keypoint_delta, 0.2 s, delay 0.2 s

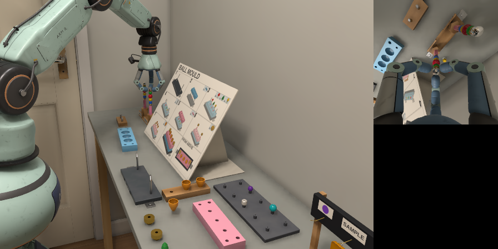R -143 373 1362, 0 100 0, 87 0 50, 20, tips 0 -18 132, 15 9 132, -16 9 132. Base. Camera 514, 0 35 93, 100 -1 0

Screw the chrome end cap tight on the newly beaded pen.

R500500500526500477474500524t500501500i499500500m500500500 B500500500
